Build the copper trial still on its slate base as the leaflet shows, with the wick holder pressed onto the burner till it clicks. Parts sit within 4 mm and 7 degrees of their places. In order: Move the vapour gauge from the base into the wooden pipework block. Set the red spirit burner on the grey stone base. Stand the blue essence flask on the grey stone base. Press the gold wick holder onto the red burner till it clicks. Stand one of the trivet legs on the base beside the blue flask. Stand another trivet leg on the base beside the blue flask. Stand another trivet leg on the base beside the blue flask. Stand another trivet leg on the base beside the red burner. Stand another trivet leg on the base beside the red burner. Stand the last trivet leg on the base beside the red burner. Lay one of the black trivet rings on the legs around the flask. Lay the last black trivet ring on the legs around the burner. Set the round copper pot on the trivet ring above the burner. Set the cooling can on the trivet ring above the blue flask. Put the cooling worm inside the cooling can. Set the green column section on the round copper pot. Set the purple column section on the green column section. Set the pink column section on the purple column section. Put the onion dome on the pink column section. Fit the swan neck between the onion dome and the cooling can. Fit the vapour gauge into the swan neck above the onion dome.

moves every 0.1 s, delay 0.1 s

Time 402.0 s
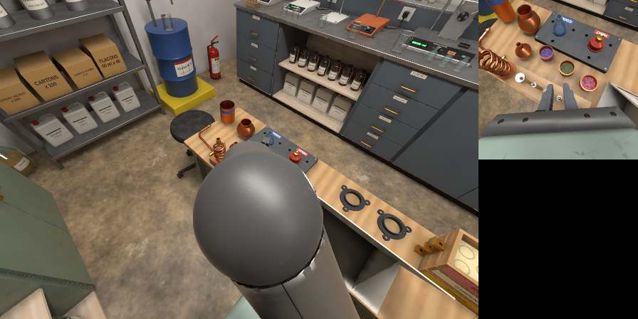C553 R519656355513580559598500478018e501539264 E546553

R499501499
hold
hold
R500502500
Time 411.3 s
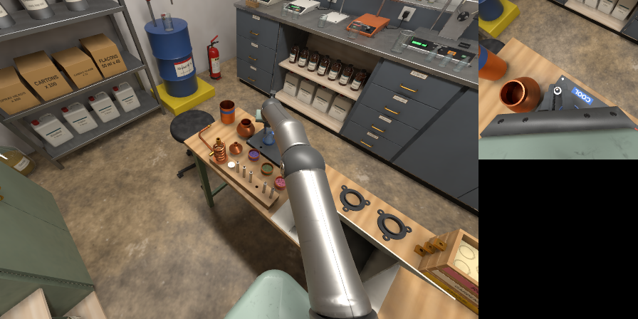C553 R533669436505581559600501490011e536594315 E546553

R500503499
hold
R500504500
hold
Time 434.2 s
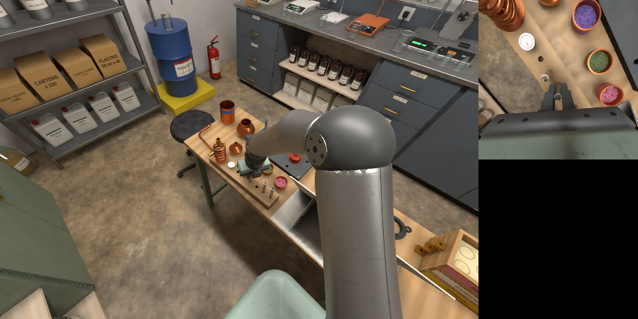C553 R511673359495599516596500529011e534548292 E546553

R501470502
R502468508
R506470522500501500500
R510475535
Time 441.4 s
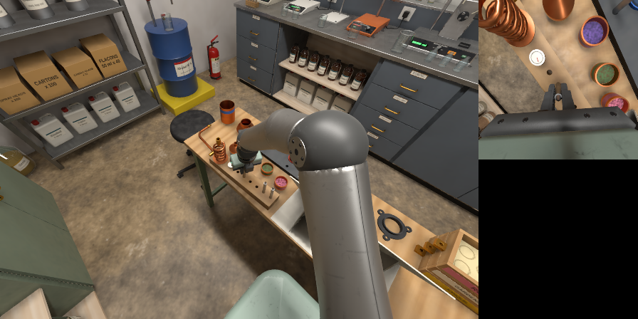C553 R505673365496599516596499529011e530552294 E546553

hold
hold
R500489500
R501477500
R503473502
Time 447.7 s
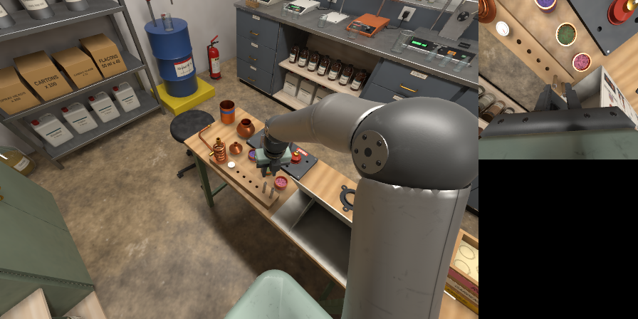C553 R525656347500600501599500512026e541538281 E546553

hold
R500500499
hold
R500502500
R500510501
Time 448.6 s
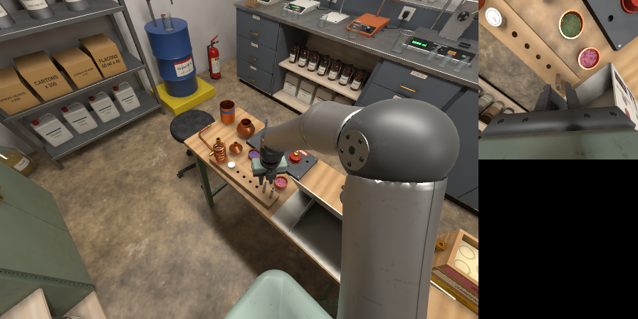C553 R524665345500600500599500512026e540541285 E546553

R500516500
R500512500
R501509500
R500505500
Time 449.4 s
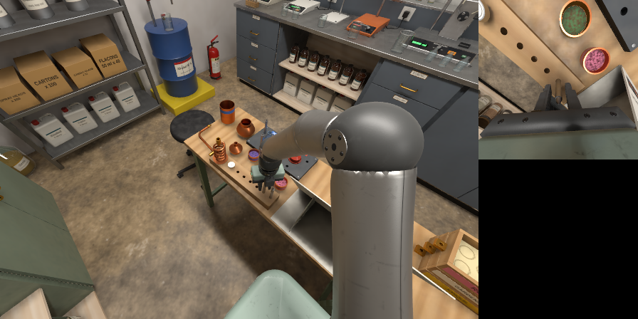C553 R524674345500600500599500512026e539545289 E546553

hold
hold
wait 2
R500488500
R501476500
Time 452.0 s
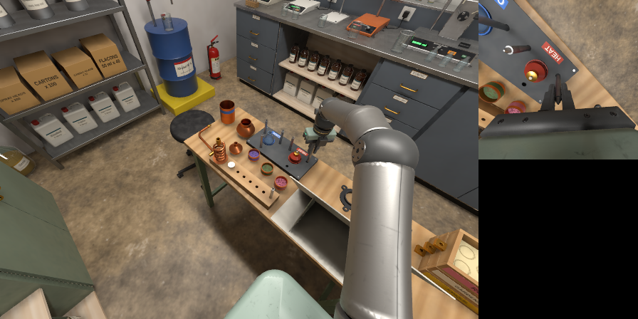C553 R579669387500600499600500507011e566572306 E546553

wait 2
R500501500
R500503501
R500504501
R500505500501500501500
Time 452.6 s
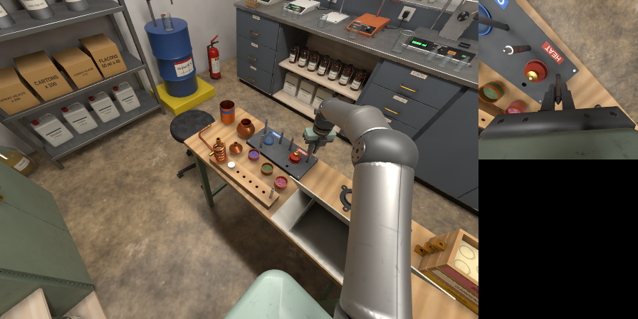C553 R579669387501600499600500507011e566573306 E546553

R500505500
R500505500500500500500
R499505500
R500505500
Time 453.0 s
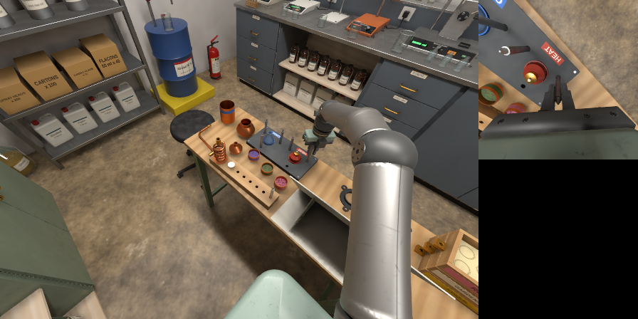C553 R579672387500600500600500507011e566574306 E546553

R500505500
R500505500
R500504500
hold
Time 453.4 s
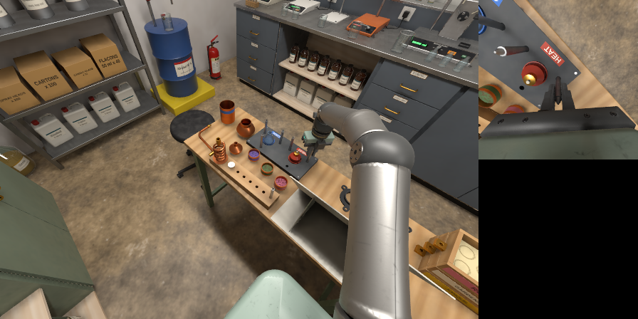C553 R579674387500600500600500507011e566575307 E546553

hold
R500501500500500500510
hold
hold
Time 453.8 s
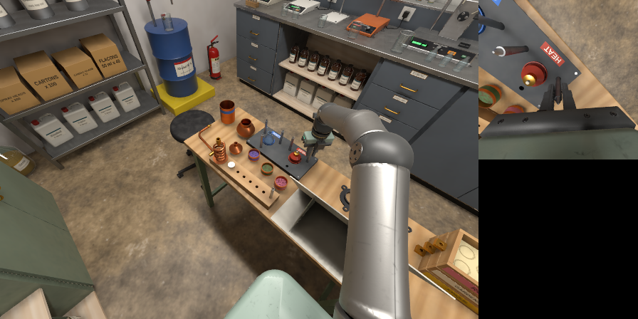C553 R579674387500600500600500507021e566575307 E546553

hold
hold
hold
R500488500
R500475500
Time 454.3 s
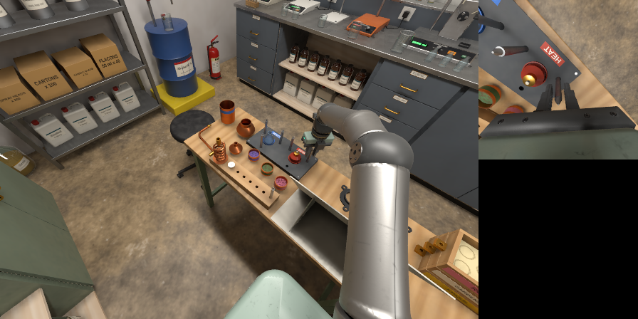C553 R579674387500600500600500508021e566575307 E546553

R500467500
R498468498499499500500
R490473489497497499500
R480480479495494498500
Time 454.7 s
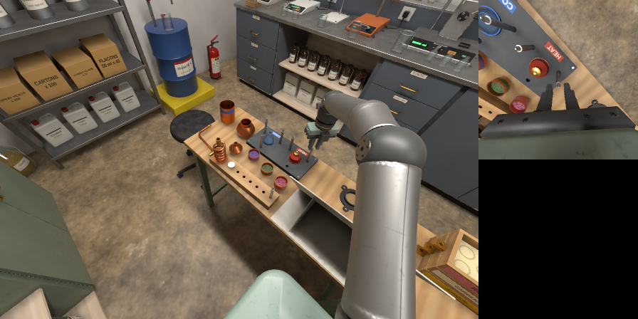C553 R578660386500600499600500509021e566569304 E546553

R472485471493492497500
R467489465490490496505
R465492462489488496500
R465494462488487496500
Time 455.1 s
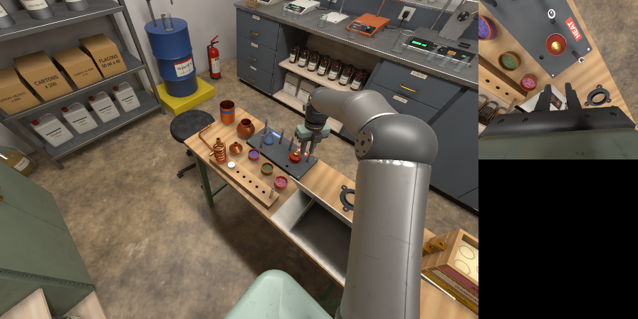C553 R565654373506599487597497522026e559558299 E546553

R466495463487487496500
R466496464488487495500e474489493
R465498463488487495500
R464500462488487496500
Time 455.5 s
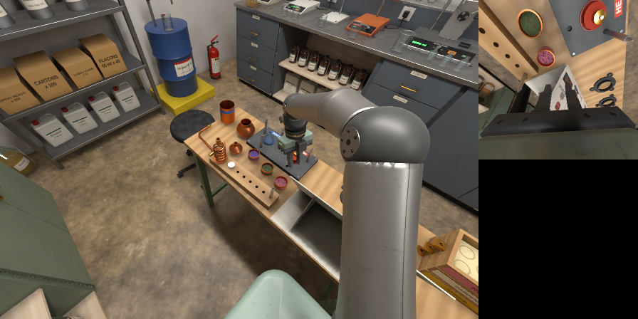C553 R550652356517595472591496542026e548551295 E546553

R466503463489488496500
R468506465490490496500
R475510474493493498500
R484512484495495499500
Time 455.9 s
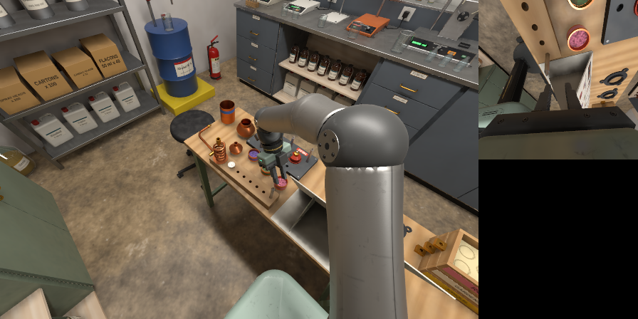C553 R535654340528588462582499557026e539549293 E546553

R492507492
hold
hold
hold
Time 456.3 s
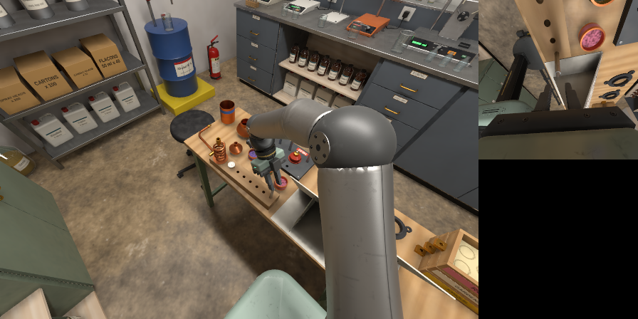C553 R532657337530587460580500560026e536550293 E546553

R500510501
R500520501
R500524501
R500524501
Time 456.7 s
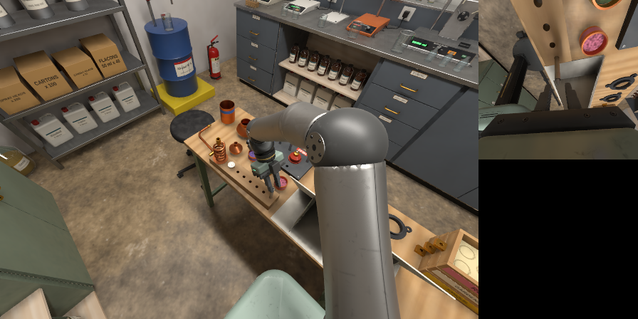C553 R532662338530587460580500560026e536552295 E546553

R500521501
R500516500
R500512500
R500509500
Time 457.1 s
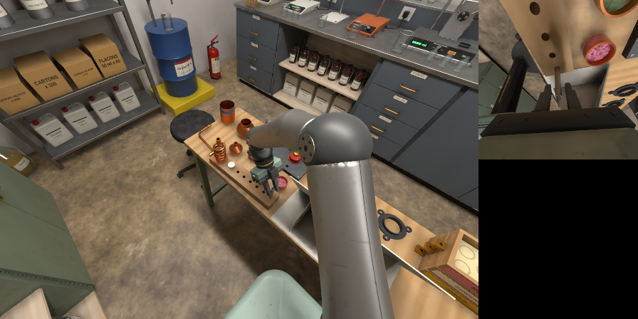C553 R532671338530587460580500560026e535557299 E546553

R500505500
hold
hold
R500500500500500500474
hold
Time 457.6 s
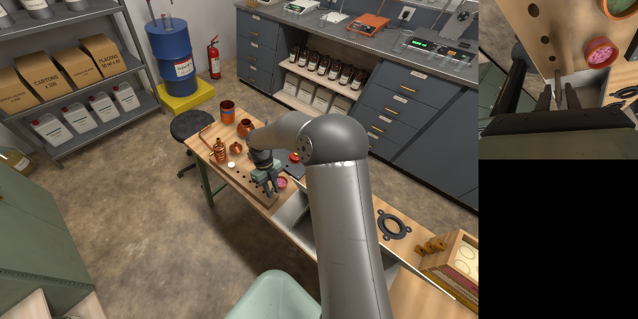C553 R532672338530587460580500560026e535558300 E546553

hold
hold
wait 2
R500489500
R500478501
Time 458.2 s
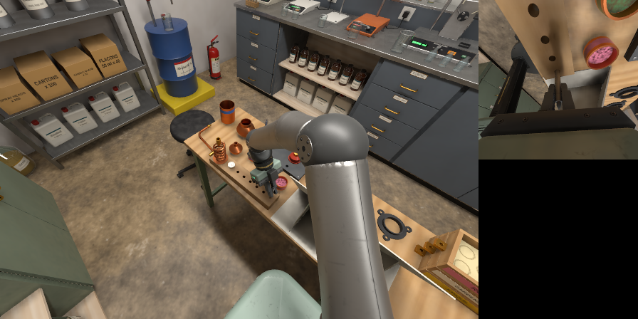C553 R532672338530587460580500560011e535558300 E546553

R502473503
R505476508500499500500
R512482521500498499500
R518489533500497499500
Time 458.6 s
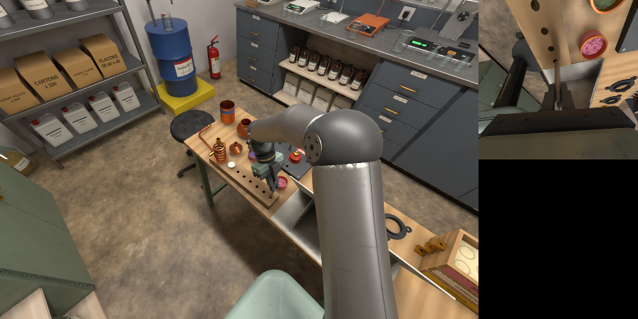C553 R533662340530587460580500560011e536553296 E546553

R523496541500497500500
R525500544500496500500
R526503545500495500500
R525506544500495500500
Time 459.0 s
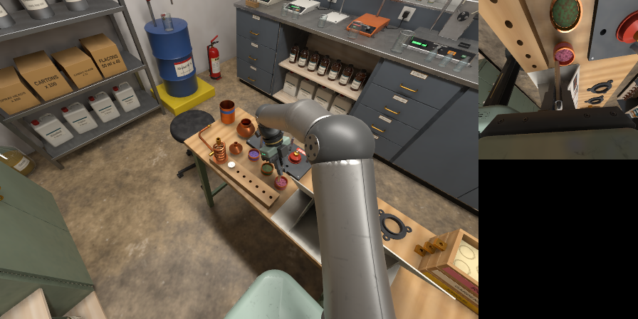C553 R542659356532587461577500564011e539562303 E546553

R524509543501496500500
R523512540501496500500
R517515529
R509516517
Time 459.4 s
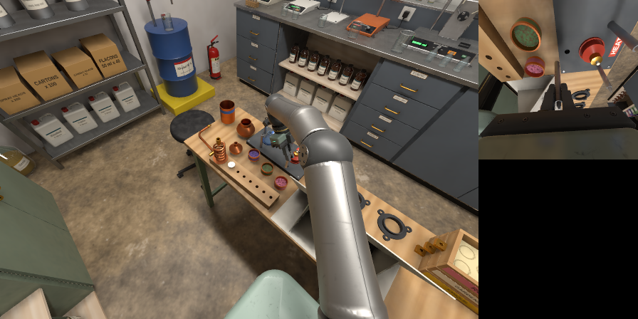C553 R553663375534587464573500569011e543581312 E546553

R503510507500499500500
R501503502
hold
hold
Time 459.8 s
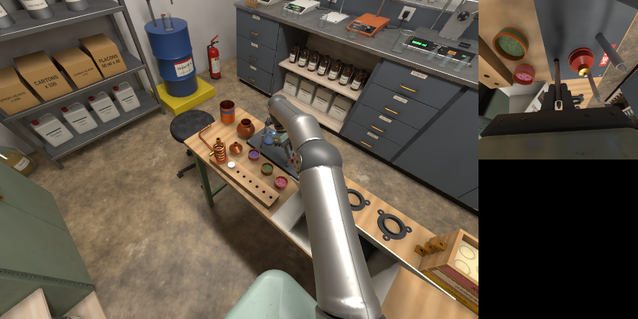C553 R556667380535587464572500570011e543589315 E546553

R499501500
R499502500
R499504500
R499505500
R500506500500500499500
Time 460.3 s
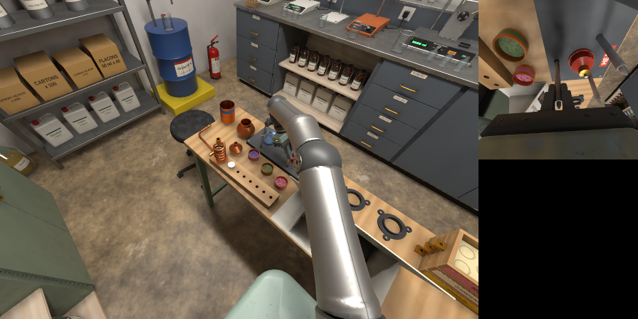C553 R556668379534587464572500570011e543590315 E546553

R500505500
R500505500
R500505500
R500506500
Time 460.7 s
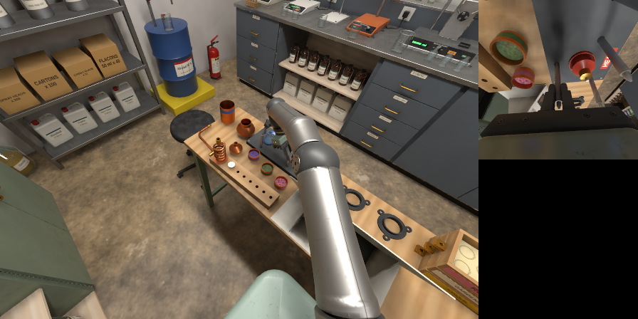C553 R556671380535586464572500570011e542591315 E546553

R500506500
R500505500
hold
hold
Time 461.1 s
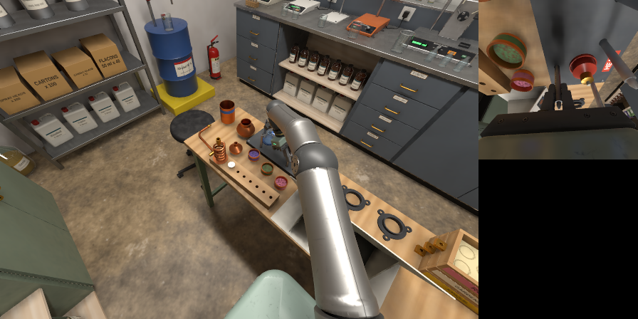C553 R556673380535586464572500570011e542593316 E546553

R500500500
hold
hold
hold
R500500500500500500510
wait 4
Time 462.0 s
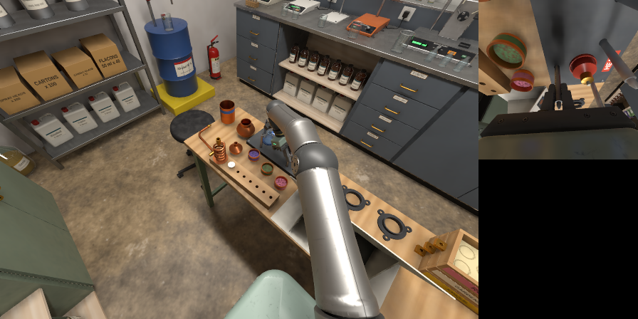C553 R556673380535586464572500570011e542593315 E546553

hold
hold
hold
R500489500
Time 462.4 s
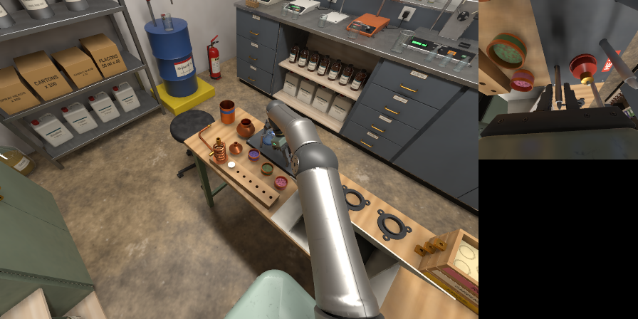C553 R556673380535586464572500570021e542593315 E546553

R500477500
R500470499501500501500
R502470498
R511478493503502501500
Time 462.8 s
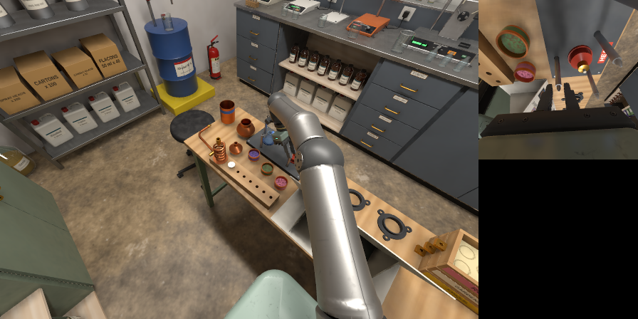C553 R556663379535587465572500570021e543587314 E546553

R520491487505505502500
R531500481509507504500
R537506477512509506540
R537508476513510507540
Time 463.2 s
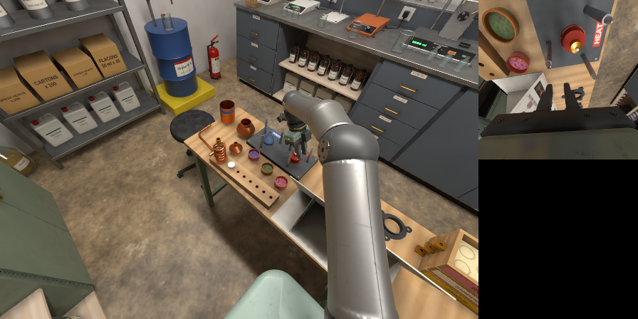C553 R566660373528592472577496564021e550572308 E546553

R535510478513511507540
R533510479514511507525
R532510480514510506500
R531511481513510506500
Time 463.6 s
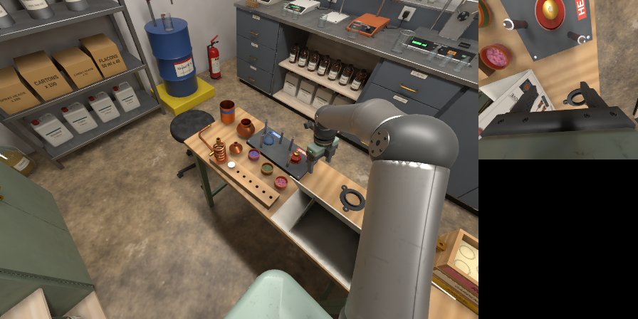C553 R582664363515598488587492549084e563556297 E546553

R531512482513511507500
R532512482514511507500
R532513481514510506500
R533514481513510506500
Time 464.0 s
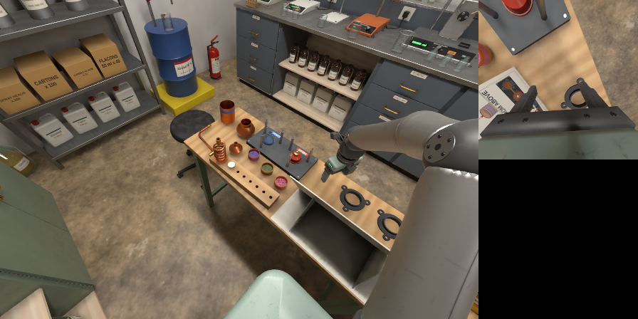C553 R596669355505600508594493532084e575550287 E546553

R534516480513510507500
R536519479513510507500
R535521480512510506500
R527519485509507504500
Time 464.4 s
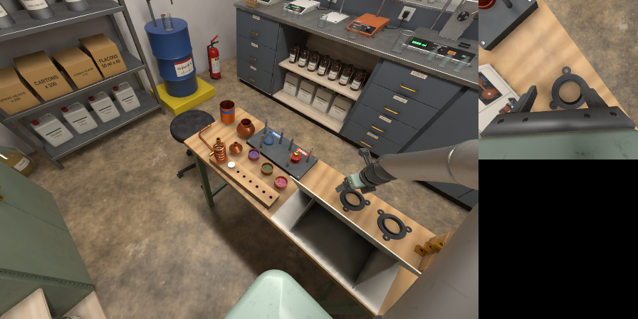C553 R611677346498596527599497516084e591550277 E546553

R517517490506504502500
R507510495503502501500
hold
hold
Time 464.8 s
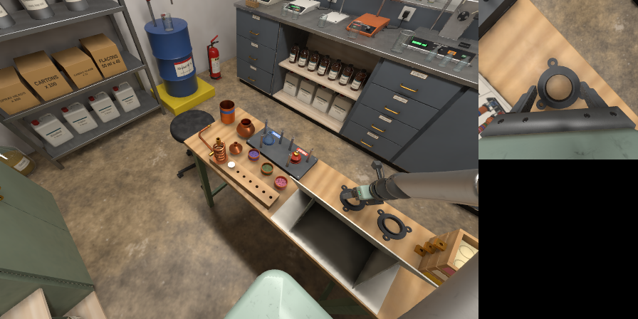C553 R617683342497594534599500510084e603555270 E546553

hold
R501507499
R502512499500501501500
R501512499
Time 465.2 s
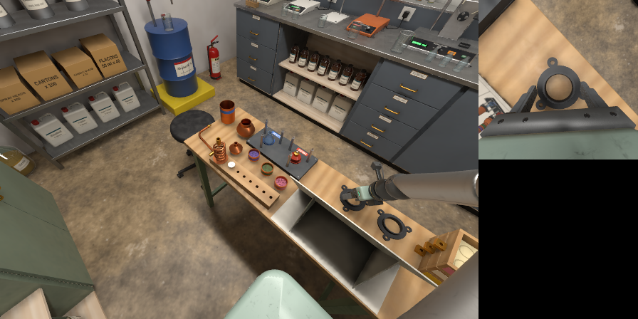C553 R617686341497594534600500510084e605557271 E546553

R500509499500500500500
hold
R500502500
hold
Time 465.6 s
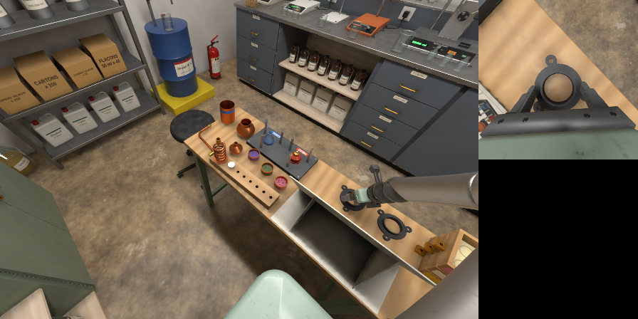C553 R617688341497594534600500510084e606559271 E546553

R500500500500500500474
hold
hold
hold
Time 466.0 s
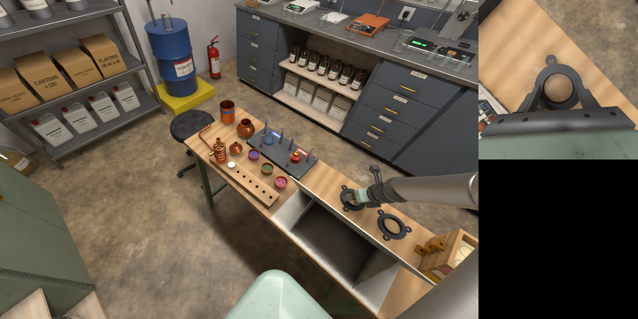C553 R618688341496594534600500510069e606559271 E546553

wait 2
R499487501
R497472503
R491461509
R484456516
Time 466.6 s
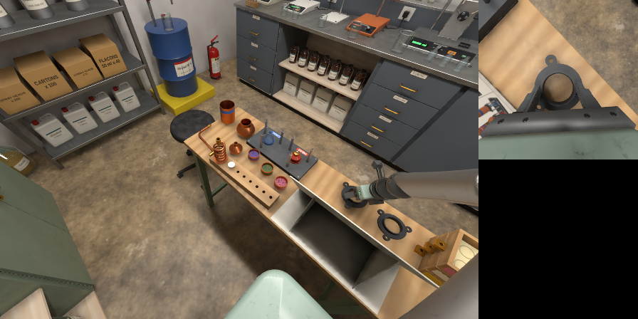C553 R617680342497594534600500510069e603555270 E546553

R476458523
R471464528
R468472532
R466476534500501500500
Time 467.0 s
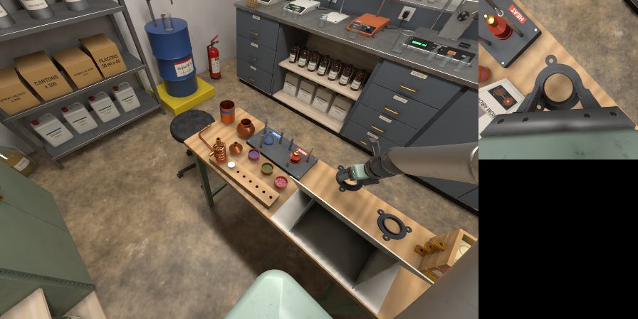C553 R604662355497594534600500510069e588544272 E546553

R464481535
R463484535
R463486536501500500500
R463488537
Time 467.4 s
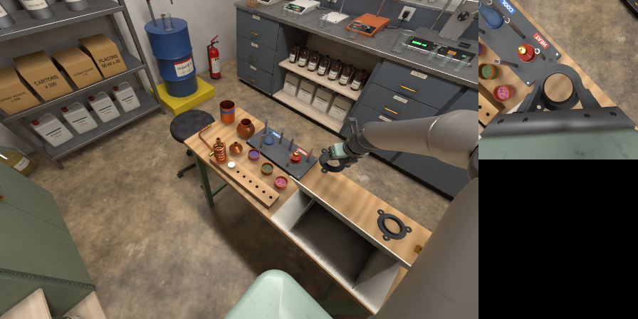C553 R590655368497594534600500509069e579544278 E546553

R462491537
R462493537500501500500
R461494537
R461496537
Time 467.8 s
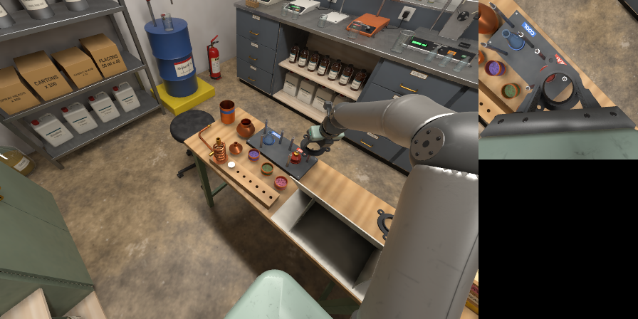C553 R573652385497594534600500508069e569548288 E546553

R462498537
R462499537
R462501537
R462502537
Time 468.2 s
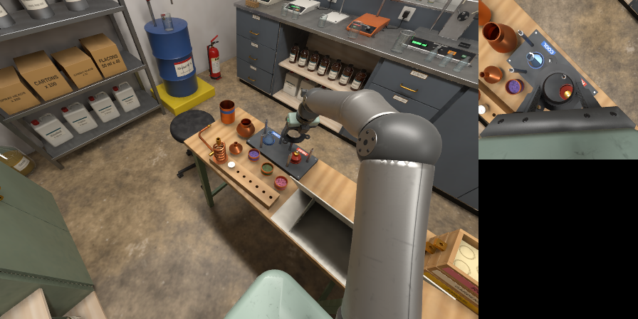C553 R556651402497594534600500508069e558557298 E546553

R462505537501501500500
R464508535
R473512526
R485512516
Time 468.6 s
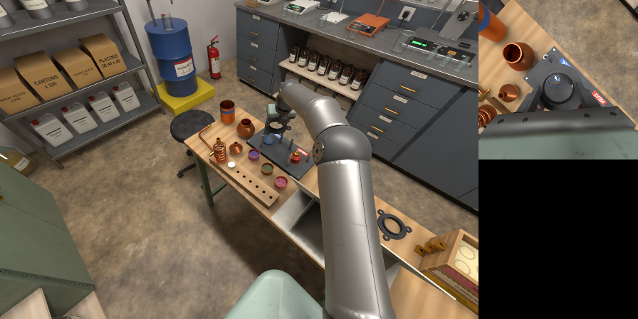C553 R540655417498594534600500507069e548573309 E546553

R494506507
R498501502
hold
hold
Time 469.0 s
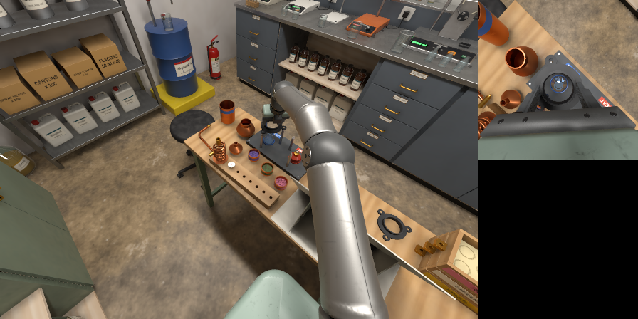C553 R537658420498594535600500507069e545581312 E546553

R500500500
R499501500
R499504500
R499505499
R500505499
